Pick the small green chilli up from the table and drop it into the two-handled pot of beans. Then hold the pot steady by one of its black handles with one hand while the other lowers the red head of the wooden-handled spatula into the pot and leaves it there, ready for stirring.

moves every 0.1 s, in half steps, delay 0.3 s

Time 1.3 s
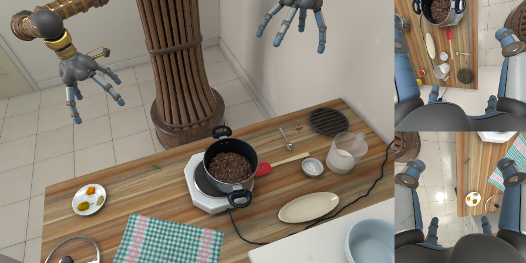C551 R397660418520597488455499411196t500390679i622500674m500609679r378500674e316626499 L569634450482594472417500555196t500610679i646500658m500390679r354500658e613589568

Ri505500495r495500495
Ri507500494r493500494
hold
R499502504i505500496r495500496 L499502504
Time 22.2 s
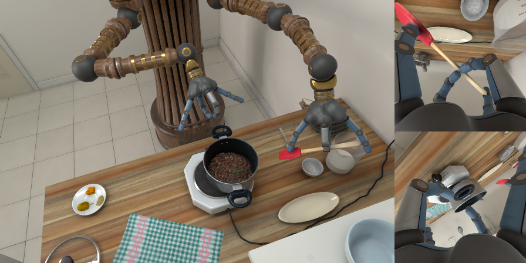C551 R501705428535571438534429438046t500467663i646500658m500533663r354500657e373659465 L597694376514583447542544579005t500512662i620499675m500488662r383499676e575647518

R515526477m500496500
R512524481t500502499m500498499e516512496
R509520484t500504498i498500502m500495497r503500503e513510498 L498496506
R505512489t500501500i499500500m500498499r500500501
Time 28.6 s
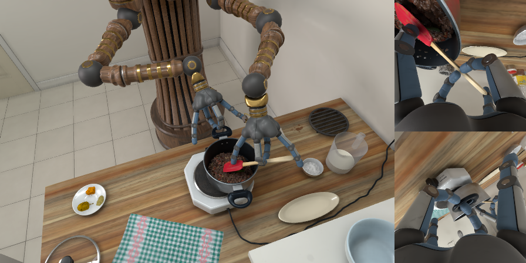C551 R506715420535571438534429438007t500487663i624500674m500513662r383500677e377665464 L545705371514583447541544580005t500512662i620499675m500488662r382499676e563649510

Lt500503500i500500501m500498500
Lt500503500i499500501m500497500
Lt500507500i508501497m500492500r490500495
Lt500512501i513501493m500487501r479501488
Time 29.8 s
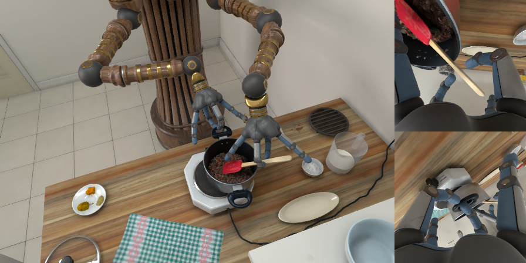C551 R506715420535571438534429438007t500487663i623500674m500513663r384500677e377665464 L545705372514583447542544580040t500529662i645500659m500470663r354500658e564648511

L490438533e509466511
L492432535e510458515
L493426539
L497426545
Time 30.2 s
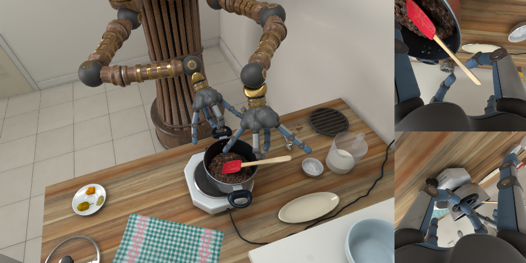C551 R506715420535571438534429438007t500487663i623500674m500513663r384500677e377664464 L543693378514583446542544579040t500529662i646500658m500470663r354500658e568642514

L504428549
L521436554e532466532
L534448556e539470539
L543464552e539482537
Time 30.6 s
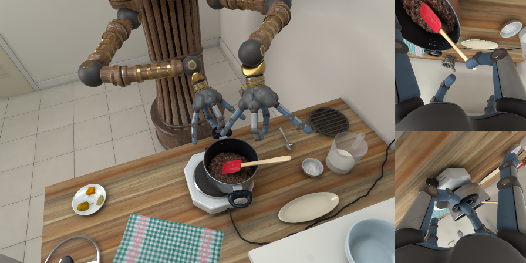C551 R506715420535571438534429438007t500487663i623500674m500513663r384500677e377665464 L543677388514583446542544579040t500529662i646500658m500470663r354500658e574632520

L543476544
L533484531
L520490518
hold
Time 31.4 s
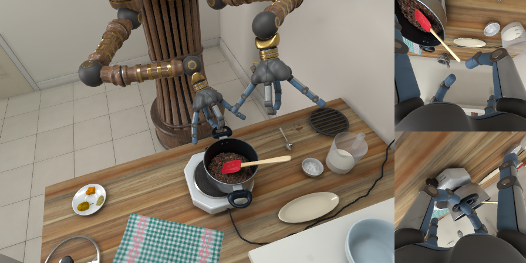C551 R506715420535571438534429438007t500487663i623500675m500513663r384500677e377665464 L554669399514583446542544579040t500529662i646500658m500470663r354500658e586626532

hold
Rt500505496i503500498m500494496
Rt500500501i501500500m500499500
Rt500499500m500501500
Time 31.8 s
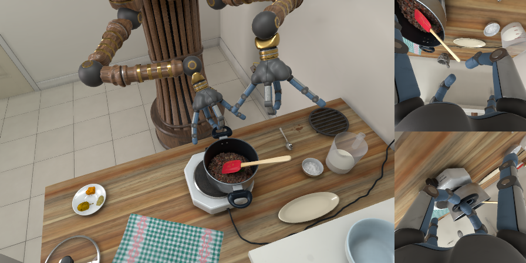C551 R506715420535571438534429438007t500487663i623500675m500513663r384500677e377665464 L554669400514583447541544580040t500529662i646500658m500470663r354500658e586626532

Rt500499499m500502499
Rt500498499m500502499
Rt500498499m500503500r498500499
Rt500492499i511500492m500508500r485500492
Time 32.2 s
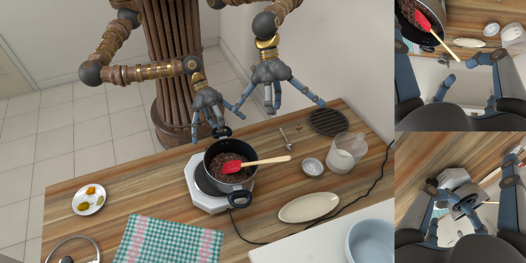C551 R506715420535571438534429438011t500484663i624500674m500515663r384500677e377664464 L554669400514583447541544580040t500529662i646500658m500470663r354500658e586626532

Rt500487499i516500488m500513500r483500491
Rt500486500i516500488m500515500r483500490
Ri512500491r484500489
Ri508500494r488500490
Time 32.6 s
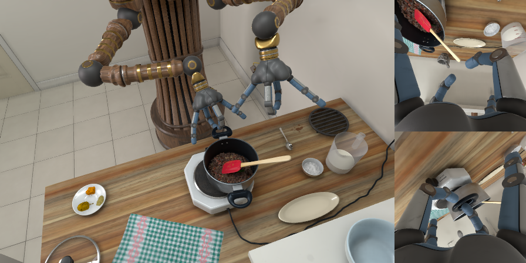C551 R506715420535571438534429438032t500474662i635500666m500525662r369500669e377664464 L554669400514583447541544580040t500529662i646500658m500470663r354500658e586626532

Rr492500493
R496492507r496500496
R490480518i501500499
R485466531
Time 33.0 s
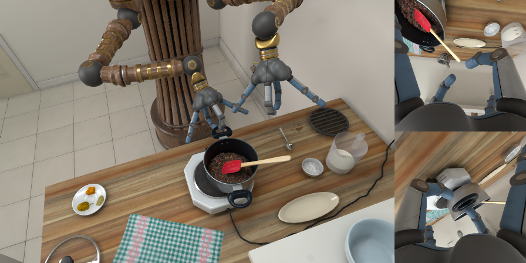C551 R506714420535571438534429438046t500467663i645500659m500533663r356500659e377664464 L554669400514583447541544580040t500529662i646500658m500470663r354500658e586626532

R478454539e484474504 Le496508493
R474448546r499500500e477466506
R472442552 Le495502494
R472442552i502500498
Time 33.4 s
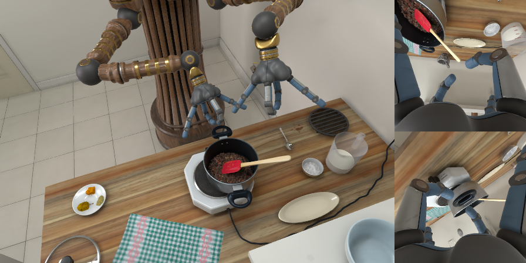C551 R503708426535570438534429438046t500467663i645500659m500533663r355500658e374661464 L554669400514583447542544580040t500529662i646500658m500470663r354500658e586626532

R474444546
R480458538
R486470527
R491482516
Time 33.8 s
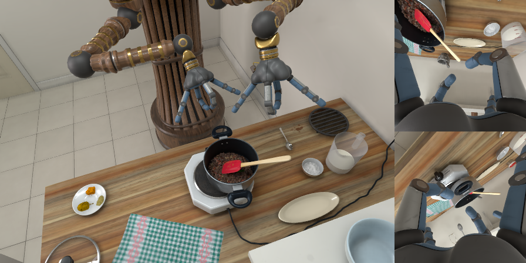C551 R496695438535570438534429438046t500467663i644500659m500533663r354500657e369653466 L554669400514583447542544580040t500529662i646500658m500470663r354500658e586625532

hold
hold
hold
hold
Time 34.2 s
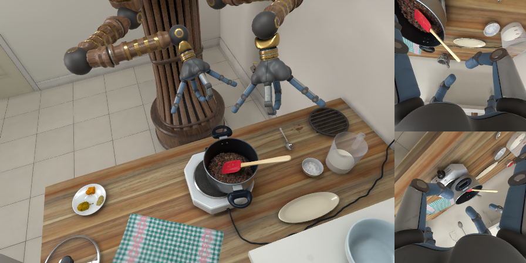C551 R494692440535571438534429438046t500467663i644500659m500533663r354500657e368650467 L554669399514583447542544580040t500529662i646500658m500470663r354500658e586625532

hold
hold
hold
hold
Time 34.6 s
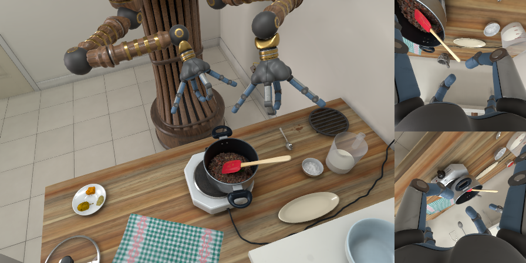C551 R495692440535571438534429438046t500467663i644500659m500533663r354500657e368650467 L554669399514583447542544580040t500529662i646500658m500470663r354500658e586625532

hold
hold
hold
hold
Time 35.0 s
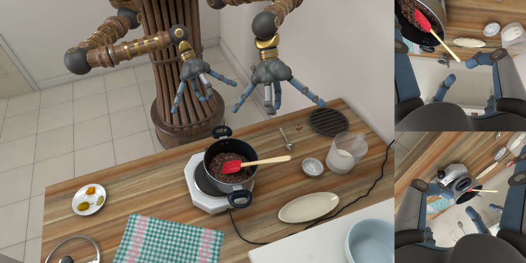C551 R495692440535571438534429438046t500467663i644500659m500533663r354500657e368650467 L554669399514583447542544580040t500529662i646500658m500470663r354500658e586625532

done
